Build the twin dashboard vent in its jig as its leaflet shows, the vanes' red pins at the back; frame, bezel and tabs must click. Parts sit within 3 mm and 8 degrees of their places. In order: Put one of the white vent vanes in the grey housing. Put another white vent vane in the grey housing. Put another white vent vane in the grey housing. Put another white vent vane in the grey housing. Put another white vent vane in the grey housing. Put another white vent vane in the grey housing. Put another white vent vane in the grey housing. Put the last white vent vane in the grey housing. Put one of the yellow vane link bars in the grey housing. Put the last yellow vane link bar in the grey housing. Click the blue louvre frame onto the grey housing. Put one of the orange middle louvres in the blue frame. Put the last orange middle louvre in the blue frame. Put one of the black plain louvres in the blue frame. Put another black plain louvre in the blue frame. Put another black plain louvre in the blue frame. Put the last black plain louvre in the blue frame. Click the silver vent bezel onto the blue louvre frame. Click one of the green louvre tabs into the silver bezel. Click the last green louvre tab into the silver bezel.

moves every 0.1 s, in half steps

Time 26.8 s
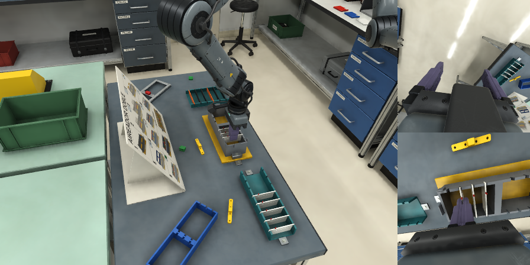C542 R535681445499600499474501597002e495556405 L649621400500600500417500444094e657594485

hold
R500500500500500500512
hold
hold
hold
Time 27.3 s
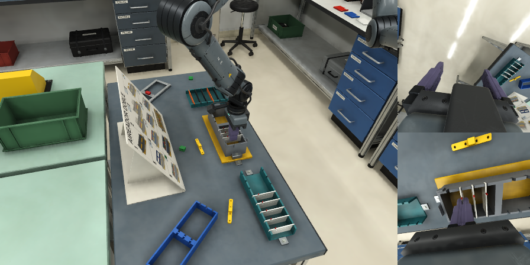C542 R535681445500600499474501597008e495556405 L649621400500600500417500444094e657594485

hold
hold
R500498500
R500488500
R499474499
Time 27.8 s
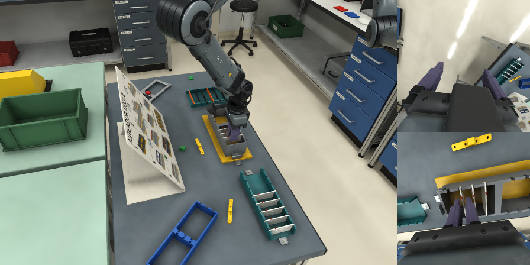C542 R535680445500600499474501597014e494555405 L649621400500600500417500444094e657594485

R501460492
R508454482
R515468463
R520486445
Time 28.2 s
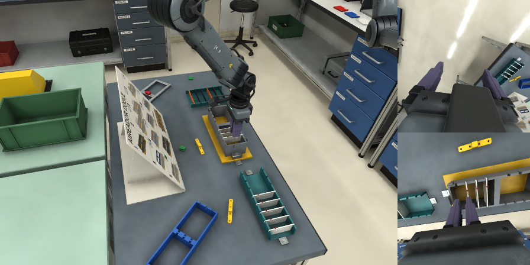C542 R537672440500600499474501597014e491548405 L649621400500600500417500444094e657594485

R527502425e514488480
R532510413
R534514406
R533514407
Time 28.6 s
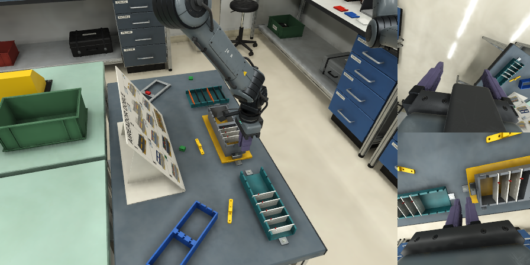C542 R543673422500600499474501597014e495547401 L649621400500600500417500444094e657594485

R533514407
R534514406
R534512406501500499500e538508474
R533512410
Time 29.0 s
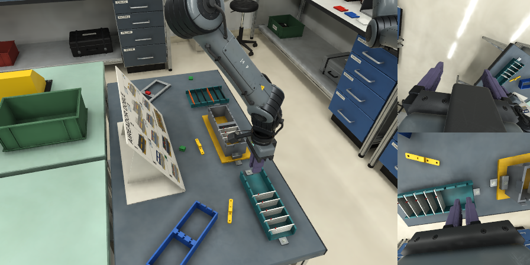C542 R551676401500600500474500597014e502548396 L649621400500600500417500444094e657594485

R528516420
R524522436
R515534460
R508544479
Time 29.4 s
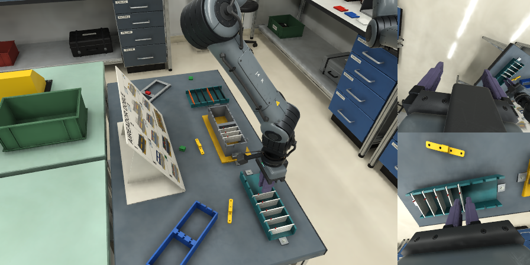C542 R556681387500600500474500597014e509552392 L649621400500600500417500444094e657594485

R503542495
R501530499
R499516499
hold
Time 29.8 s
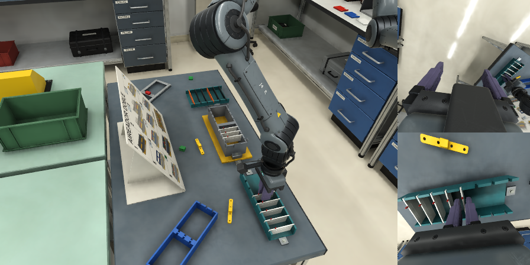C542 R556688386500600500474500597014e513557392 L649621400500600500417500444094e657594485

hold
hold
R500500500500500500486
hold
hold
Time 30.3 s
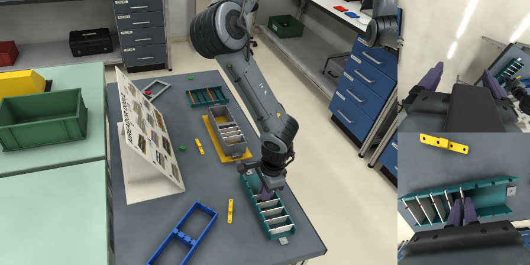C542 R556689386500600500474500597004e513557392 L649621400500600500417500444094e657594485

hold
hold
R500500500
R500492500
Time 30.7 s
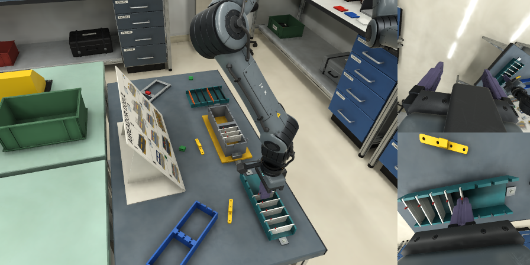C542 R556688386500600500474500597002e513557392 L649621400500600500417500444094e657594485

R500478500
R499462501
R498446504
R493446514
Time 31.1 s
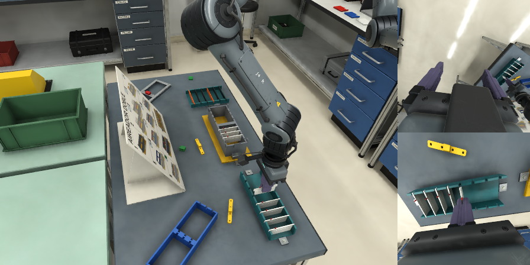C542 R556679387500600500474500597002e509552392 L649621400500600500417500444094e657594485

R487460530500500503500e476472503
R480474555500500506500
R473480575500500506500
R466484589498500504500
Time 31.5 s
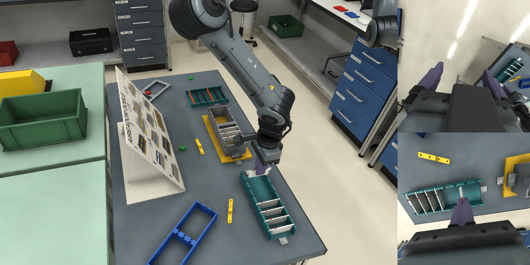C542 R551673400497600499474500597002e503547394 L649621400500600500417500444094e657594485

R463486594498500504500
R464486596500500506500
R464484593500500506500
R464484593500500506500e484498515
